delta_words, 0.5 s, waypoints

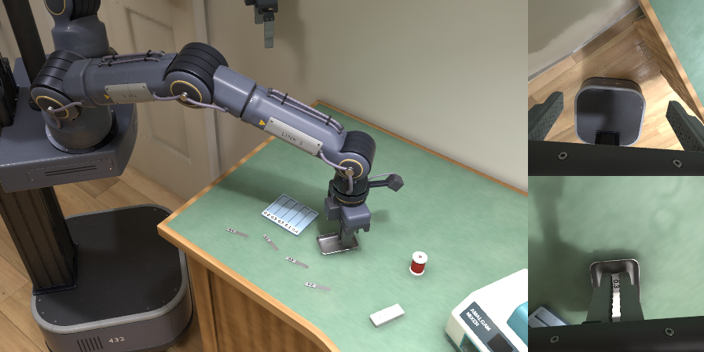R 151 908 787, 0 100 0, 24 0 -97, 7. L -11 717 1294, 0 100 0, 20 0 -98, 110. Camera 926, -1 68 73, 100 2 0

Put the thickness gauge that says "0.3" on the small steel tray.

R down 4 open 15 L right 1
